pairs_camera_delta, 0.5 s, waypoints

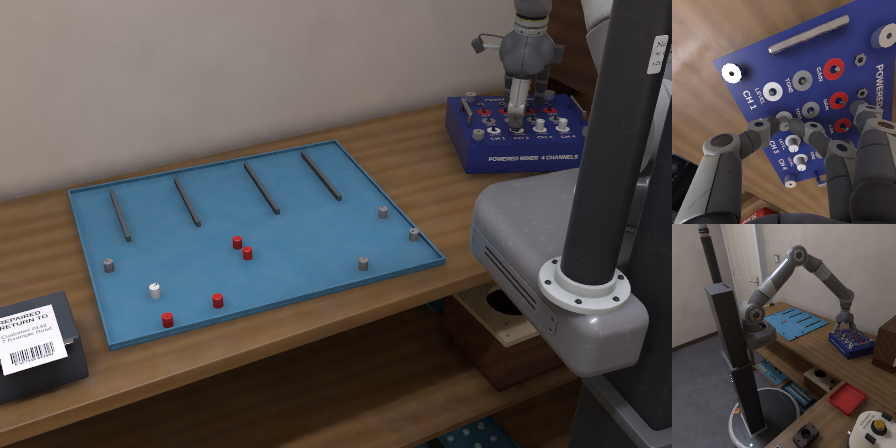R 355 -211 1517, 1 81 58, 32 -55 77, 10, tips 0 -18 175, 30 95 176, 0 16 177, -30 96 176. Base. Camera 1549, 0 -84 -55

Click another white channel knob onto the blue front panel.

position x=+0 y=+2 z=+1 rotation rx=+0.1 ry=-0.1 rz=+0.1 grip=+8 thumb thumb_x=+0 thumb_y=-5 thumb_z=+0 index index_x=+0 index_y=+1 index_z=-1 middle middle_x=+0 middle_y=+5 middle_z=+0 ring ring_x=+0 ring_y=+0 ring_z=+0 | base forward=+0 left=+0 turn_left=+0.0
